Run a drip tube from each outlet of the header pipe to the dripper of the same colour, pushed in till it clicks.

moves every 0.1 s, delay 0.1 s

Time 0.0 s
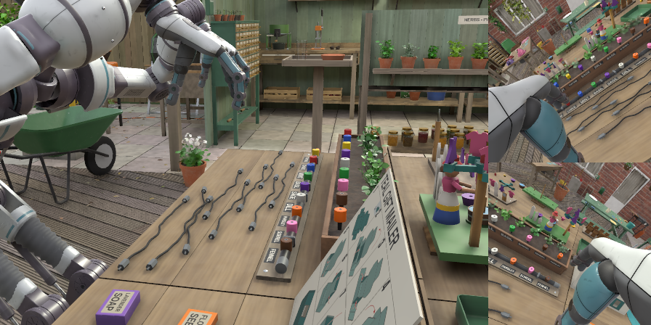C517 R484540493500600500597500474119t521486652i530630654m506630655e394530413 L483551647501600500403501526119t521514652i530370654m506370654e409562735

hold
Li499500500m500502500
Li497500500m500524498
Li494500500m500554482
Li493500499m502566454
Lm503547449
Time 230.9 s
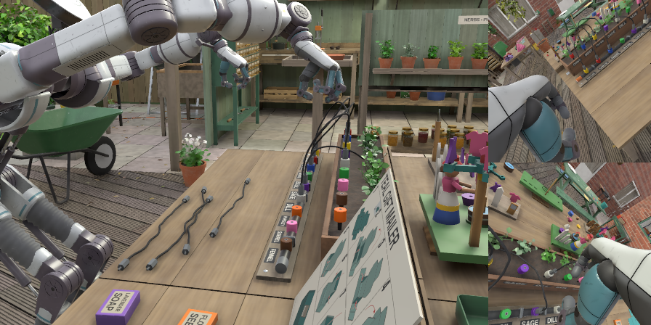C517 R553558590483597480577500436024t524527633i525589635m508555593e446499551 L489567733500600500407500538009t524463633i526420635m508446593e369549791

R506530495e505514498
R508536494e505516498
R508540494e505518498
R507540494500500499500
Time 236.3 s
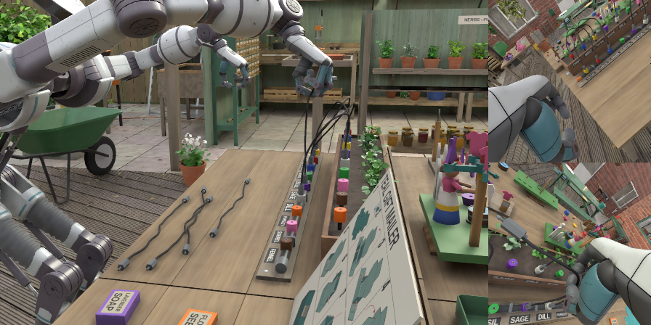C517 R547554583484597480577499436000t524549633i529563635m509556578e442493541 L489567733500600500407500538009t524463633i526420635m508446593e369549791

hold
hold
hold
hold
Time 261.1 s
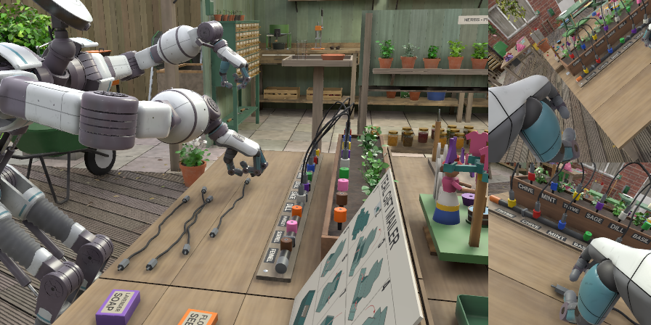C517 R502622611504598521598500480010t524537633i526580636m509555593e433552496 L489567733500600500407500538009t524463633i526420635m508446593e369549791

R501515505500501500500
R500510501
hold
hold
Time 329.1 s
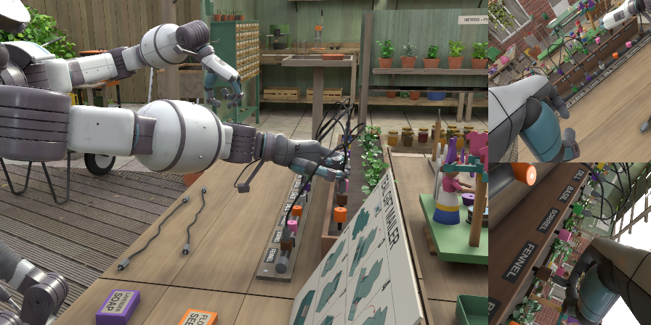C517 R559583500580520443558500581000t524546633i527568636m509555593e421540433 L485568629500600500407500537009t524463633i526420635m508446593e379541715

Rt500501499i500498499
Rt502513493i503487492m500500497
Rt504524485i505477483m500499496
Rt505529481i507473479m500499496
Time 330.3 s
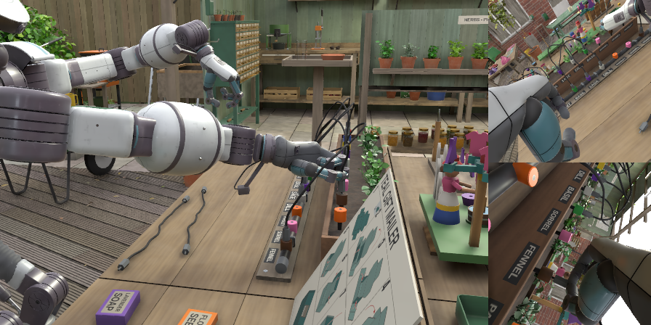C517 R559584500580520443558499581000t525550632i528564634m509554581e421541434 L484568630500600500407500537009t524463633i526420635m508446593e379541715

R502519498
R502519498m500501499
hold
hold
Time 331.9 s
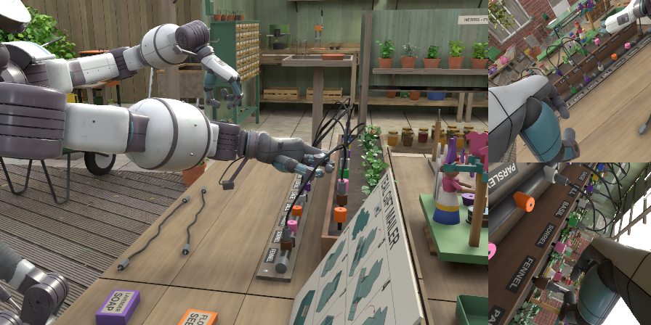C517 R544582509580520443558500581011t524536633i526580635m508554592e418538430 L484569624500600499407500536009t524463633i526420635m508446593e384540714

R442490510e485492481 L492505441498496501500
R442491495501502501500e480490476 L492506437498495501500
R445491479504505505500e474488471 L491507436497496501500
R450490469508509509500e471485470 L491507437497496501500
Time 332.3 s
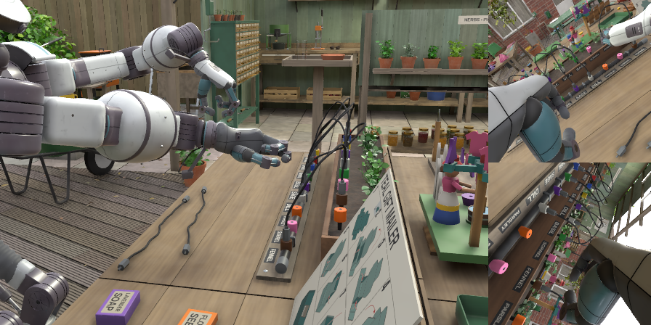C517 R523578511579521443559500581009t524537633i526579635m508554593e413535423 L482571602499600496405500531009t524463633i526420635m508446593e397539708

R455491463510512512500 L491509438496495501500
R460491462512513513500 L491510438496494501500e546494464
R464492461514514514500 L491511438496494501500
R466491460515515514500 L491512437496495500500
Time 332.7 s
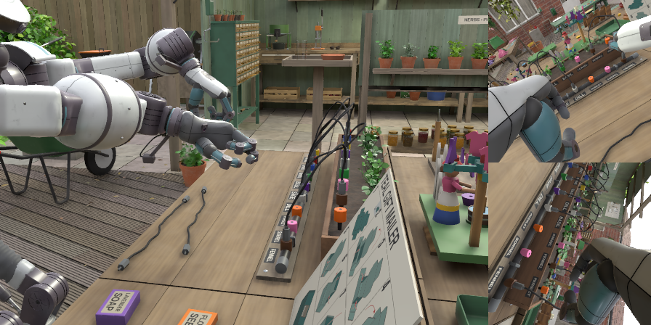C517 R503575496566540437569499572009t524537633i526579635m508554593e401530410 L479574575497600491403500524009t524463633i526420635m508446593e417537695

R467493460516515513500e467493477 L491515438496495500500e544504453
R469493460517516512500e465493477 L492517439497495501500e542501450
R470493460518516512500e463496477 L492518440497495501500e539503448
R471493460519516511500e460499477 L491521441496495500500e535509445
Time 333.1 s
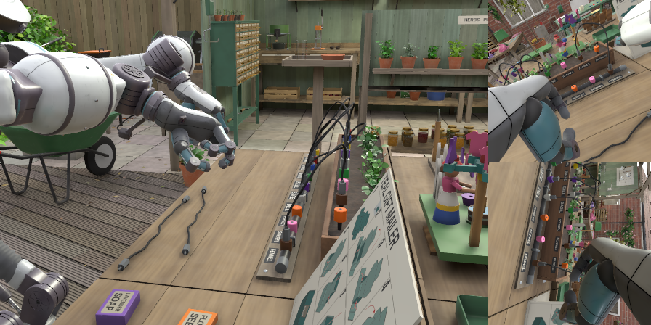C517 R488573479543565437583499556009t524537633i526579635m508554593e386527399 L476580548497599486401500516009t524463633i526420635m508446593e437538675

R471494459520516510500e456503478 L491526442496495500500e531515446
R471493458520516508500e454505478 L491530444497495500500e528517445
R471494457520515507500e451506479 L492536449497496500500e522521447
R471495456520515506500e448508481 L493541454498497500500e517526453
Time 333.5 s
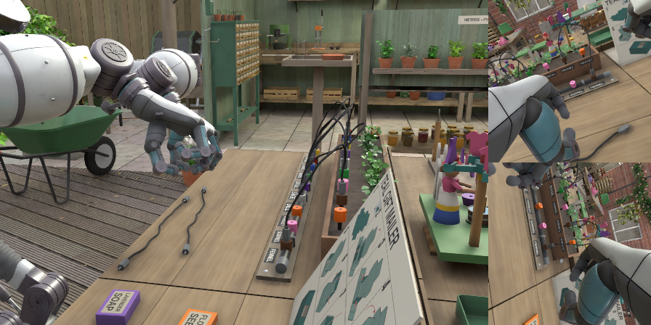C517 R475571462519585451594499535009t524537633i526579635m508554593e368528389 L473590523498598480400499509009t524463633i526420635m508446593e451543651

R470494455520514505500e445510483 L495540465498498499500e511525463
R469495454519514504500e442512485 L496538476e506522475
R467495453518513503500e439512488 L498528486e503516486
R467495453517512501500e439513491 L498517492
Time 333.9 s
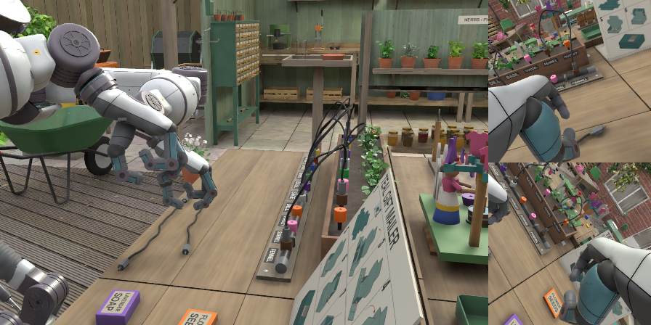C517 R462570444504597476599499515009t524537633i526579635m508554593e345532381 L471608507499598478400500506009t524463633i526420635m508446593e457553635

R470497457514510501500e445512495 L499508497
R474498463511508501500
R482498474507505500500
R490499484503503500500
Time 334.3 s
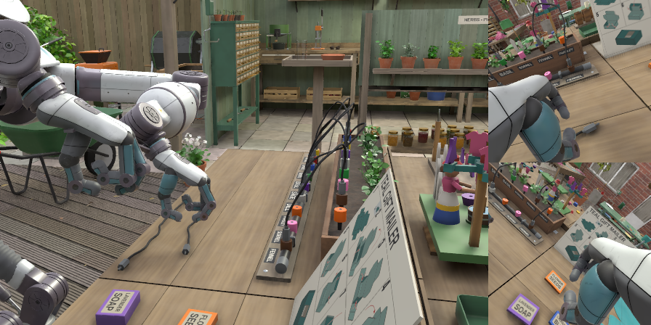C517 R448568425500600498600500499009t524537633i526579635m508554593e319538378 L471612504499598478400500506009t524463633i526420635m508446593e457555633

R496500493
hold
R500500500500500500500
hold
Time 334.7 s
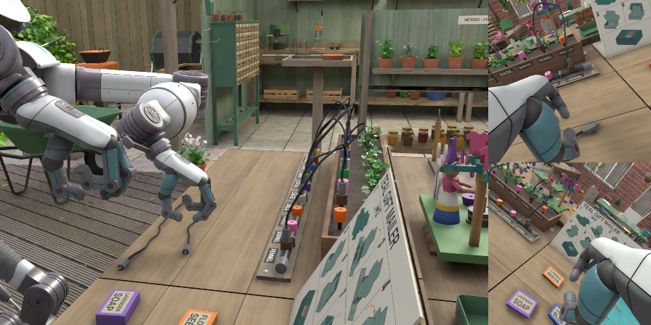C517 R447568422500600500600500497009t524537633i526579635m508554593e317538378 L471612504499598478400500506009t524463633i526420635m508446593e457555633

L500501499
L500505495500499500500
L499511490
L499518484500498500500
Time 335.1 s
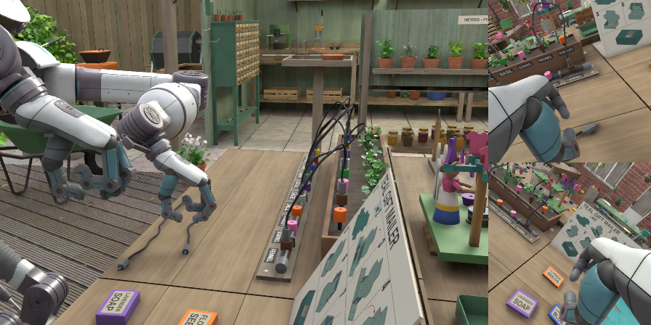C517 R447568422501600500600499497009t524537633i526579635m508554593e317538378 L471614503499598478400500505009t524463633i526420635m508446593e458557631

L498522481500497500500
L499523484500497500500e502513480
L499522490500498500500e501510486
L500515495
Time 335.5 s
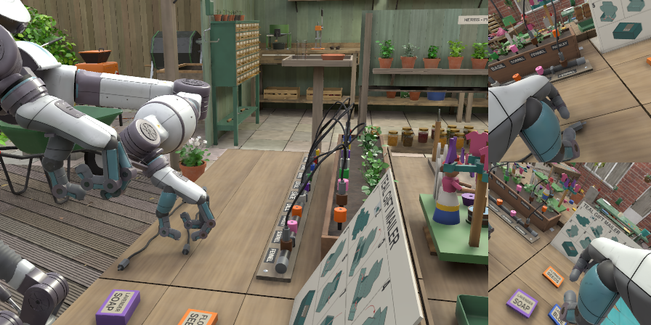C517 R447568422501600500600499497009t524537633i526579635m508554593e317538378 L471622497499598478400500502009t524463633i526420635m508446593e459562624

L499509499
L500504500
hold
hold
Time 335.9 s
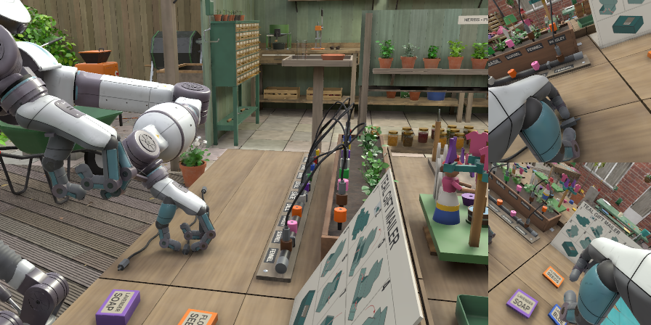C517 R447568422501600500600499497009t524537633i526579635m508554593e317539378 L471626496500598478400500501009t524463633i526420635m508446593e459564622

Li500502500
Lt500496500i501505500
Li501505500
Lt500496500i501505500
Li500505500
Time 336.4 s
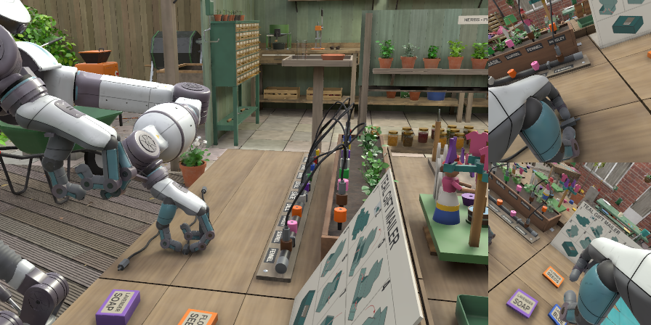C517 R447568422501600500600499497009t524537633i526579635m508554593e317539378 L471626496500598478400500501005t524460633i527424636m508446593e459564622

Lt500497500i500505500
Lt500498498i500504498
Lm500500498
Lt501496498i501504498
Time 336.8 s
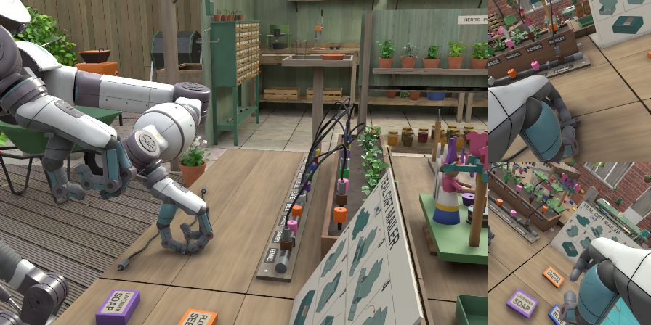C517 R447568422501600500600499497009t524537633i526579635m508554593e317539378 L471626496500598478400500501001t524458634i527428636m508446593e459564622

L500498500t500497499m500500497
L500494500
L500489500t500496499i500504499
L500486500t501495498i501505498m500500499
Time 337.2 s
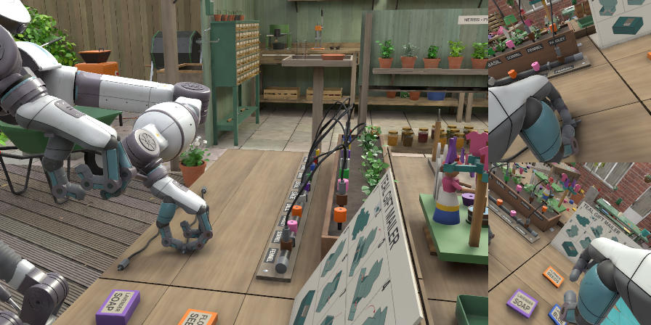C517 R447568422501600500600499497009t524537633i526579635m508554593e317539378 L471625496500598478400500501000t524458633i527429635m508446590e459563622

L500484500t501494498m500500499
L500485500i501506497m500500498e501490499
L500488500t500493498i501507497e501490500
L500493500t500493497
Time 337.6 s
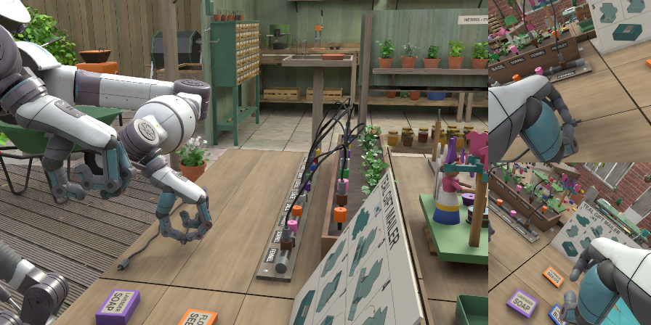C517 R447568422501600500600499497009t524537633i526579635m508554593e317538378 L471618496500598478400500501000t525457633i527429636m508446588e459560622

L500497500t501492497i502508496
hold
Lt501491496i502510495m500500499
Lt501490496m500500498
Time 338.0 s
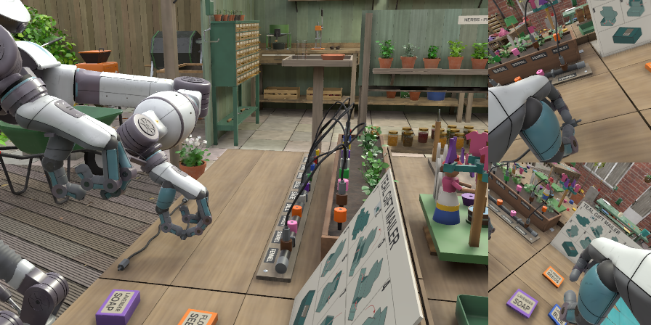C517 R447568422501600500600499497009t524537633i526579635m508554593e317538378 L471617496500598478400500501000t525457633i528429636m508446588e459559622

L500499500i501511494m500500497
L500493501502501500500t501489495m500500497
L501485501504503500500i502512493m500500497
L504474501509507499500t501488494m500499497
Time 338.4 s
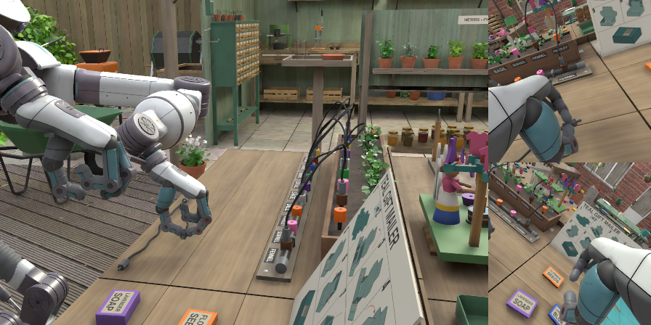C517 R447568422501600500600499497009t524537633i526579635m508554593e317538378 L471615496499598480400500502000t525457633i527430636m508445584e460557622

L508467501515510498500e505462487
L513466501519513497500t501487494i501513492m500499498e504456481
L518470501521514496500i501514492e502459480
L522476502521515495500t502486493e501465483
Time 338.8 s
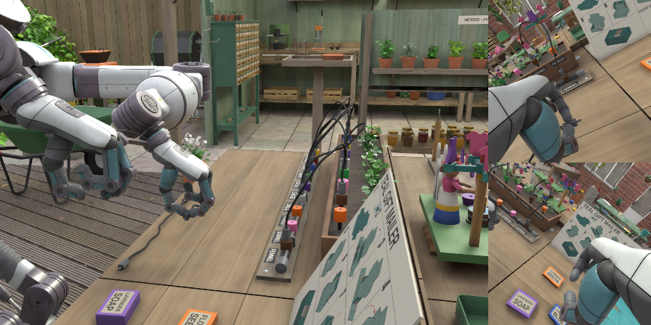C517 R447568422501600500600499497009t524537633i526579635m508554593e317538378 L474604497500600498401501515000t524457633i528430636m508444582e461545617

L524482501520515494500i503515491m500500499e500469483
L526489502520515493500t502485493e499474483
L526490501520515491500t502484492i503516490e498475482
L525495502519515490500m500501501e498480484
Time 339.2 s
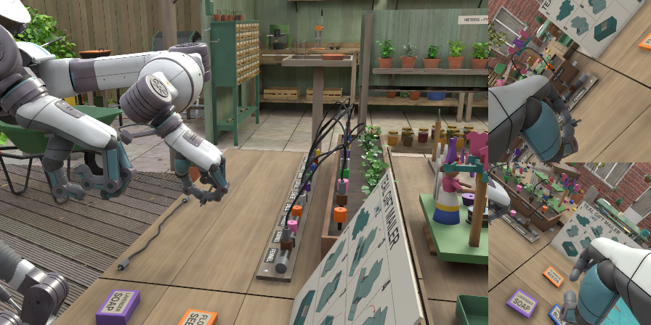C517 R447568422501600500600499497009t524537633i526579635m508554593e317539378 L486595500513594531408500539000t524456633i527430636m508444580e461529608

Re500498500 L525496501518515489500i502517489m500501502e498482485
L526499502518515488500t502483491e497482488
L525499502517516487500t504483490i499517489
L524504503516516486500t504482490i504518488m500500501
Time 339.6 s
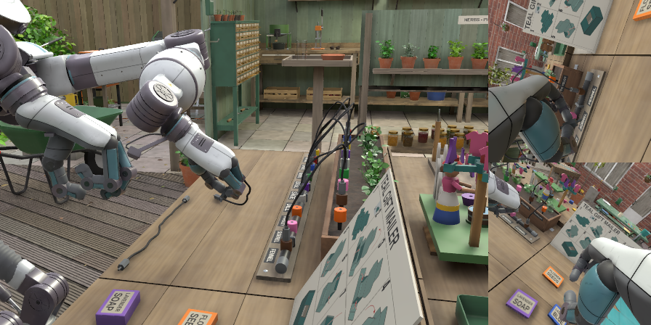C517 R447568422501600500600499497009t524537633i526579635m508554593e317538378 L498592502536579550419500559000t523456634i527430637m508445582e460521602

L525504503515516485500i504519488
L527504504515515484500
L528506505514515484500t504480489i504519487e498491498
L529508505512515483500
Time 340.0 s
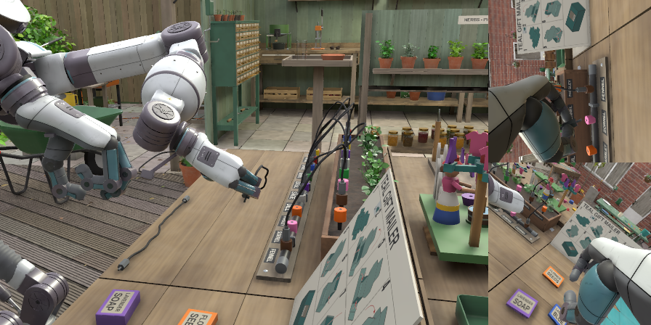C517 R447568422501600500600499497009t524537633i526579635m508554593e317538378 L509593503559559555432499574000t524456634i528430637m508445583e460519600

L531509506511515483500i504520486
L533514507510515483500t505479488i505521486m500500499
L533519507508513485500
L527522505505509490500e505527510
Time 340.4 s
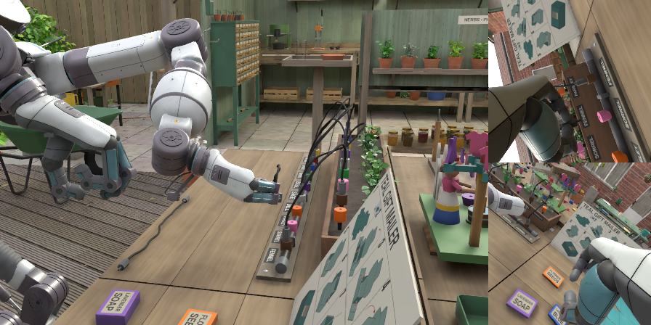C517 R447568422501600500600499497009t524537633i526579635m508554593e317538378 L525596506584528547451499587000t523456634i527430636m508445582e460521602

L521522503502505494500t505477487i505522484e505530510
L513519502
L506513501
L502505500t505476486i505523483m500500499
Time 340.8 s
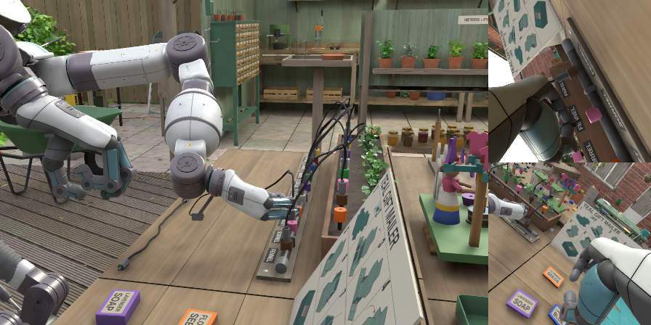C517 R447568422501600500600499497009t524537633i526579635m508554593e317538378 L532604507588520543457499590000t523456634i527430636m508445582e461529604

Lt505477487i505522484m500499498
Lt505481490i504519487m500499497
Lt504485492i503516490m500499497
Lt504486493i503514491
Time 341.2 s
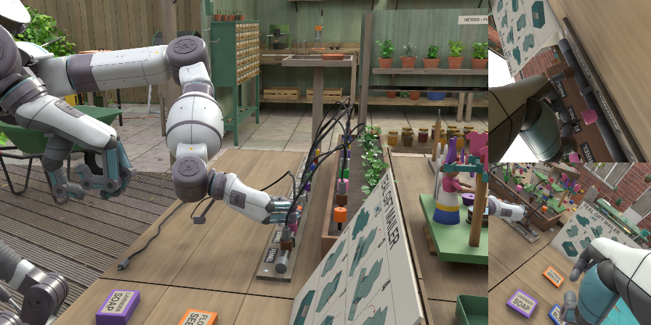C517 R447568422501600500600499497009t524537633i526579635m508554593e317538378 L533605507588520542457500590000t524456634i527430636m509444579e462531604

Lt503486493
hold
hold
hold
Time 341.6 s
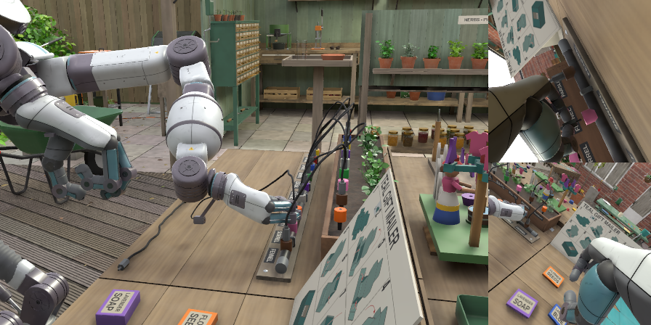C517 R447568422501600500600499497009t524537633i526579635m508554593e317538378 L533605507588520542457500590000t524457634i527430636m509444578e462531604

hold
hold
hold
hold
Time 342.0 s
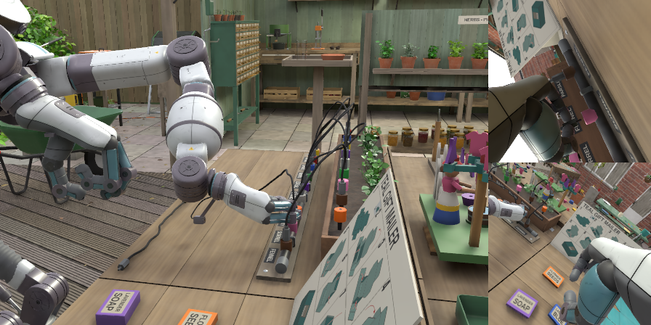C517 R447568422501600500600499497009t524537633i526579635m508554593e317538378 L533605507588520542457500590000t524457634i527430636m509444578e462531604

hold
hold
hold
hold
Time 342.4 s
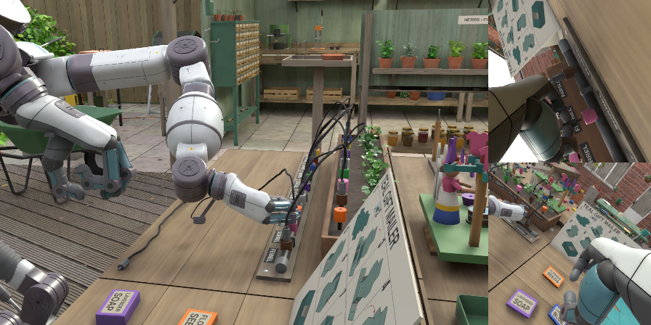C517 R447568422501600500600499497009t524537633i526579635m508554593e317538378 L533605507588520542457500590000t524457634i527430636m509444578e462531604

hold
hold
hold
hold
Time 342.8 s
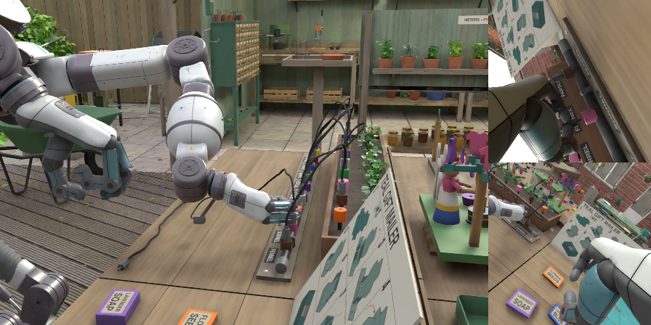C517 R447568422501600500600499497009t524537633i526579635m508554593e317538378 L533605507588520542457500590000t524457634i527430636m509444578e462531604

hold
hold
hold
L500502500
L500504500
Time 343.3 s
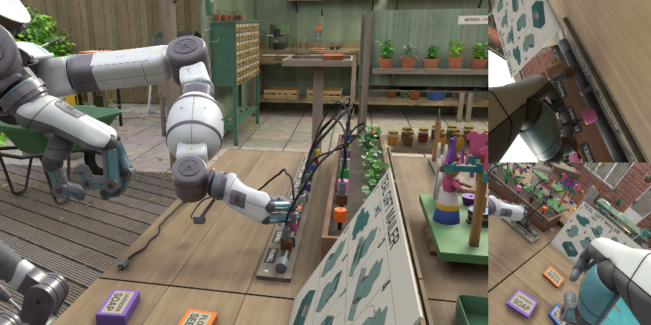C517 R447568422501600500600499497009t524537633i526579635m508554593e317538378 L533605507588520542457500590000t524457634i527430636m509444578e462531604

L500505500
L500504500
L500503500t503484492i503516490m500500501
Lt504481491i504518488
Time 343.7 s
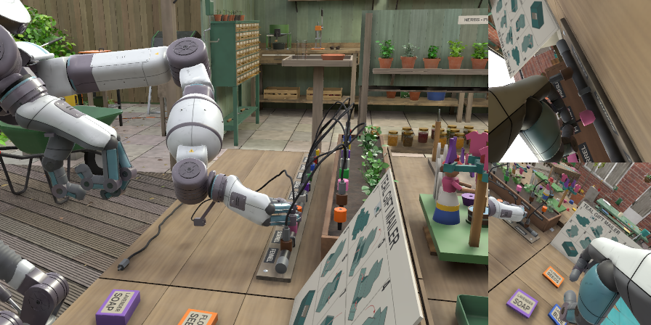C517 R447568422501600500600499497009t524537633i526579635m508554593e317538378 L533606507588520542457500590000t524456634i527430636m509444578e462532604

Lt504479488i504521485
Lt505476486i504524483
Lt506473484i506526481
Lt507471482i507528479
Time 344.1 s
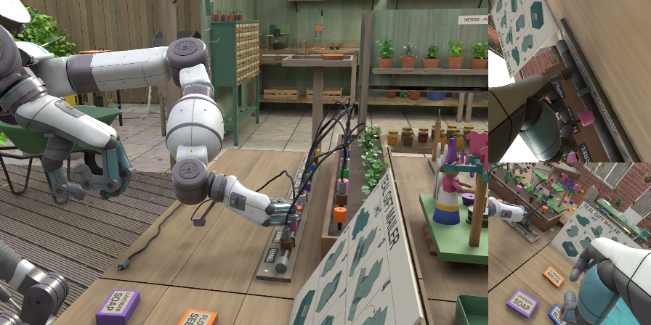C517 R447568422501600500600499497009t524537633i526579635m508554593e317538378 L533606507588520542457500590000t523456634i527430636m509444579e462532604

Li507528478
L500502500
L499502500
L497502500
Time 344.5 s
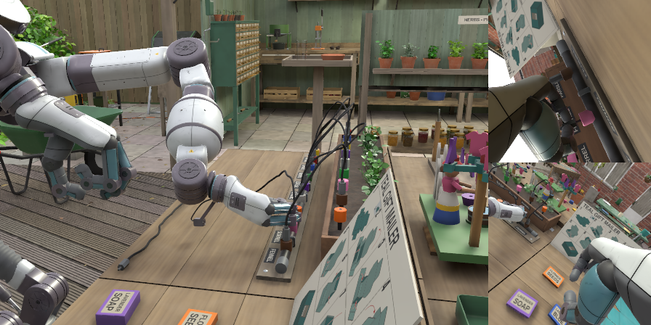C517 R447568422501600500600499497009t524537633i526579635m508554593e317538378 L533606507588520542457500590000t523456634i527430636m509444579e462532604

L495502501
L495502501
L496502500
L497502500
